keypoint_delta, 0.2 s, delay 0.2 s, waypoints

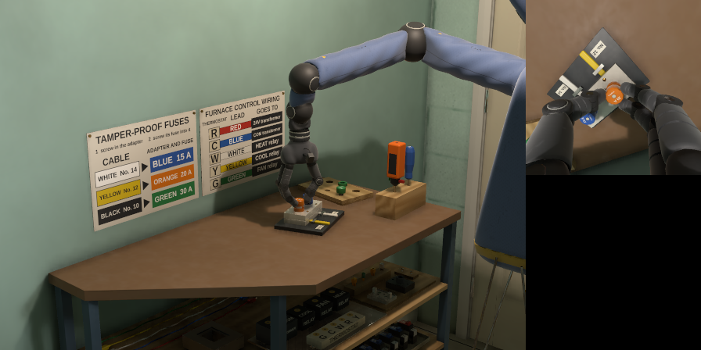R 101 723 2150, 0 100 0, -95 0 -31, 20, tips 0 -23 177, 15 20 178, -15 19 178. Camera 808, 0 29 96, 100 1 0

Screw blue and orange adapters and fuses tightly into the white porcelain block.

R500500501486500478514500519t500510496i500493498m500494497
